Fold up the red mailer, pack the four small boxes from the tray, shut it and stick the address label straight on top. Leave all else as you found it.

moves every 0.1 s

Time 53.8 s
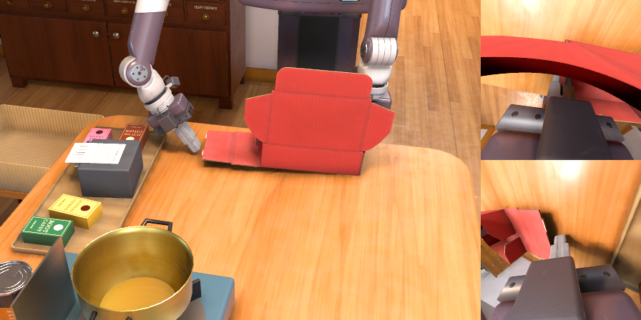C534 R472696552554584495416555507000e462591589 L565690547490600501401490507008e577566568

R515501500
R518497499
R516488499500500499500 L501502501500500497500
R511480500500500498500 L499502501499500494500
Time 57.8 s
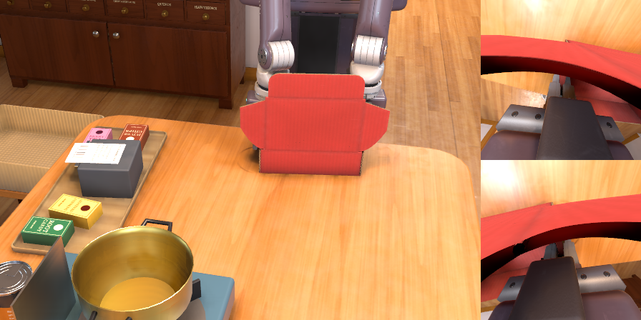C534 R509693549487599500401487507015e513573578 L565690547500600500400500506008e573567568

R497510502502501509500
R498510502
hold
hold
R498508502502501505518 L501501501500501500500
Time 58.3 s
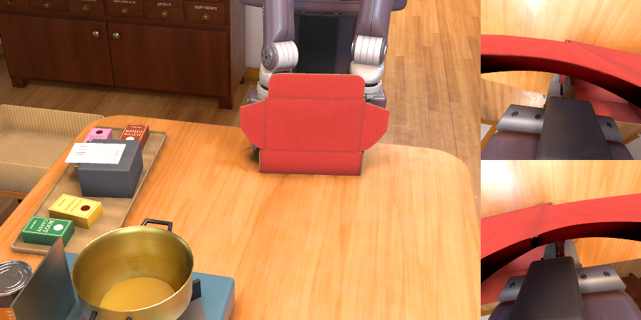C534 R509693549484599500402484507016e514574578 L565690547500600500400500506008e573567568

R498504502
R501486499501500503500
R504467499500499499500
R505461500
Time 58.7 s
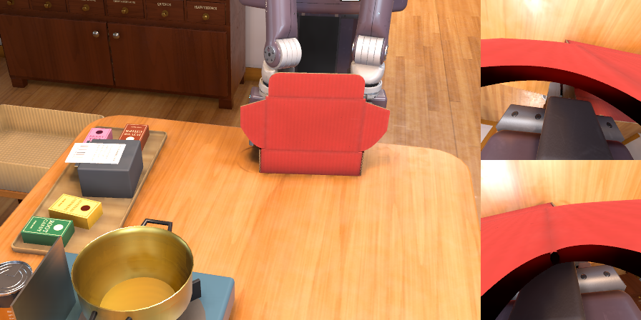C534 R509691549482598501402482507034e515570580 L565690547500600500400500507008e573566568

R503464501500500500492
R502477501
R501491501500501500471
R500500500
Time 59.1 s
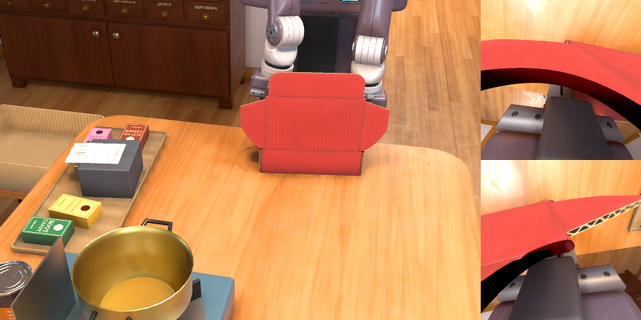C534 R510679549483598501402483507000e515562582 L565690547500600500400500507008e573566568

R500504500
R500506501
R500508502
R500510502
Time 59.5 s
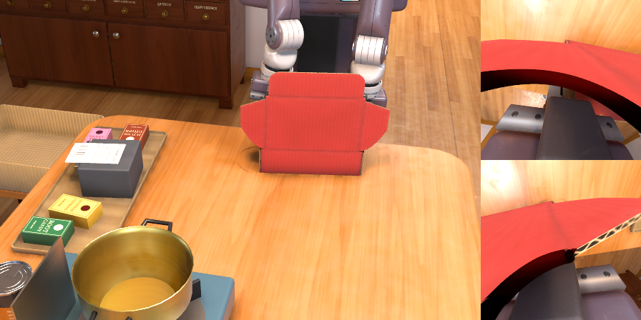C534 R510681549483598501402483507000e515564582 L565690547500600500400500507008e573566568

R499511501
R499509500
R499511500
R498512500
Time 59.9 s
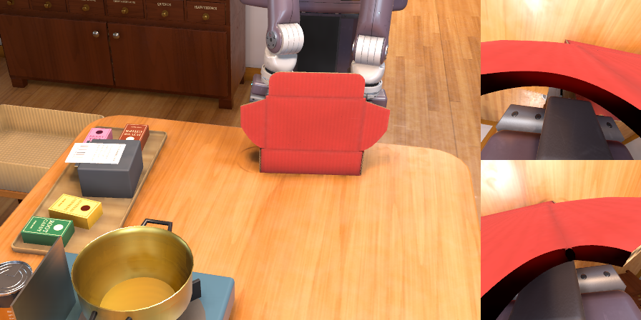C534 R510683549483598501402483507000e515566581 L565690547499600500400499507008e573566568

R498513500
hold
hold
R499500499500500500510 L499500499
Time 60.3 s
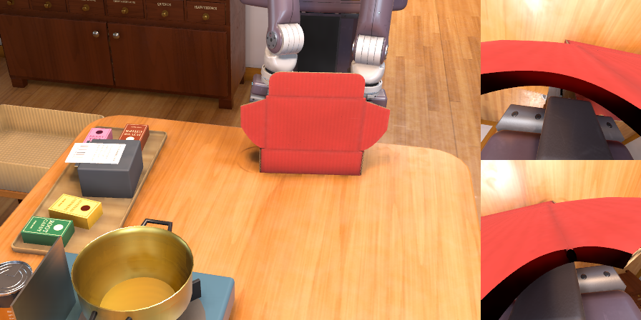C534 R510683549482598501402482507000e515566581 L565690547499600500400499507008e573567568

R499500499500500500505
hold
hold
hold
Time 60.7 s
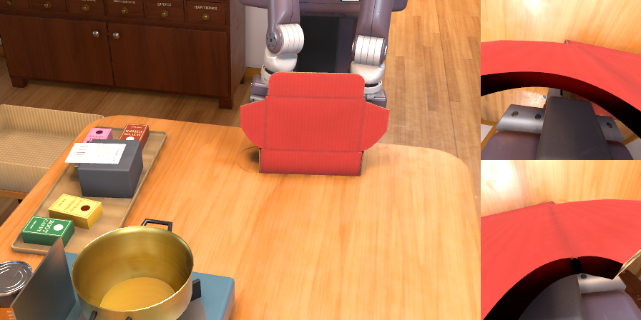C534 R510683548482598501402482507000e515565581 L565690547500600500400500507008e573566568

R498486502500500499520
R495472502500500498540
R484470502499500496540 L500496501
R473479504500500494530 L502492499
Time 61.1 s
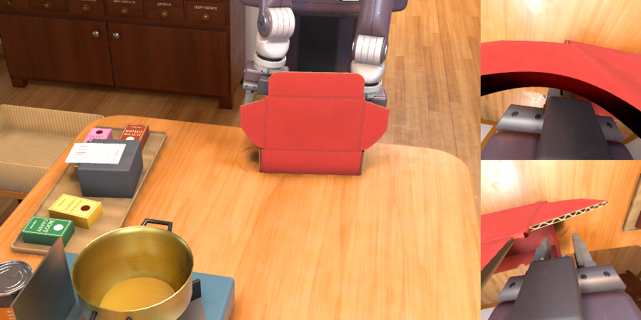C534 R506674549486599501401486507060e512558584 L565689547500600500400500507008e573566568

R467486504500500493500 L508493488
R465489505499501493500 L515497477
R465490505499501493500 L520499471
R467491505500500493500 L520499472
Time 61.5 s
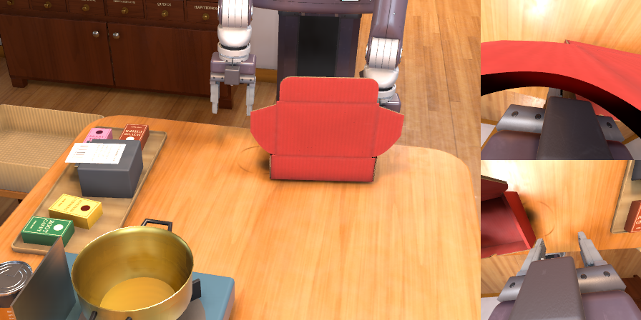C534 R491669550498600500400498508066e498552586 L571688537500600501400500507008e578567566

R479494503500500495500 L512499483
L504499494
hold
hold
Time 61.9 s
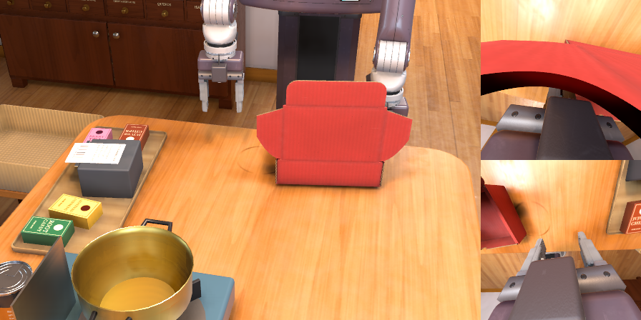C534 R487668551501600500400501508066e493552588 L573688534500600500400500507008e581568565

hold
hold
B503499500
B510495500
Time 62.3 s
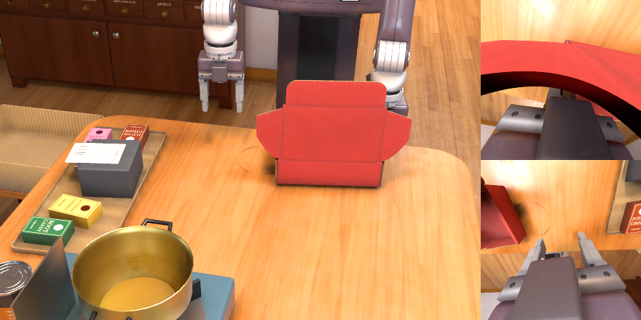C534 R487668550501600500400501508066e493552587 L573688534500600500400500507008e581568565

L500499500 B521489500
B533483500
B542478499
B550474499
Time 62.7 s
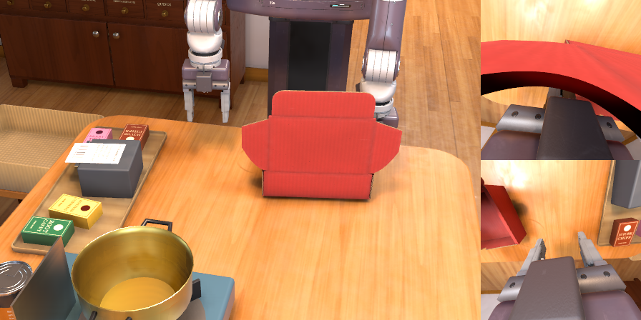C534 R478668537500600500400500508066e485552576 L564688520500600500400500507008e573568553

B556471499
B558470499
B559470499
B557471500
